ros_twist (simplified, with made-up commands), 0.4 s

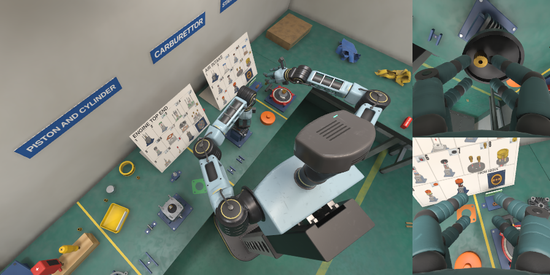R 602 -379 252, 74 7 -67, 9 -100 0, 32, tips 19 -24 131, 19 24 131, -19 24 131, -19 -24 131. L 445 -116 193, -7 -10 -99, 81 -58 0, 25, tips 19 21 131, 19 -21 131, -19 -21 131, -19 21 131. Base. Camera 56 337 1144, 38 -22 -90, -49 -87 0

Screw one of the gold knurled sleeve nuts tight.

right_twist: {linear: {x: 0.000, y: 0.000, z: 0.000}, angular: {x: 0.00, y: 0.00, z: 0.00}}
right_gripper: {position: 0.032}
right_thumb: {thumb_x: 0.000, thumb_y: 0.000, thumb_z: 0.000}
right_index: {index_x: 0.000, index_y: 0.000, index_z: 0.000}
right_middle: {middle_x: 0.000, middle_y: 0.000, middle_z: 0.000}
right_ring: {ring_x: 0.000, ring_y: 0.000, ring_z: 0.000}
left_twist: {linear: {x: 0.035, y: -0.003, z: -0.001}, angular: {x: 0.01, y: 0.00, z: 2.03}}
left_gripper: {position: 0.015}
left_thumb: {thumb_x: 0.000, thumb_y: -0.012, thumb_z: 0.000}
left_index: {index_x: 0.000, index_y: 0.015, index_z: 0.000}
left_middle: {middle_x: 0.000, middle_y: 0.012, middle_z: 0.000}
left_ring: {ring_x: 0.000, ring_y: -0.012, ring_z: 0.000}
cmd_vel: {linear: {x: 0.000, y: 0.000}, angular: {z: 0.000}}
